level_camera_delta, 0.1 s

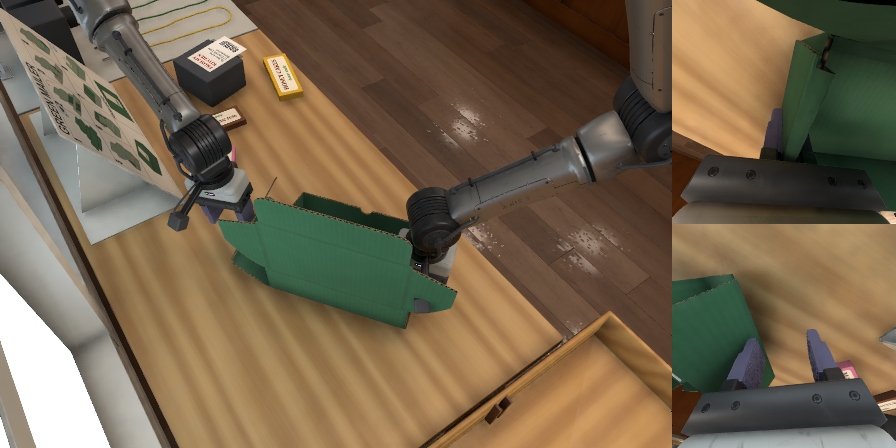R -174 789 604, 15 99 -5, -94 15 32, 53. L 158 821 491, 0 100 -1, -95 1 33, 9. Base. Camera 858, 2 80 60, 100 -2 0

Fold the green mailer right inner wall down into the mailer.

R531477489503500510516 L498500500500500501497 B500500500
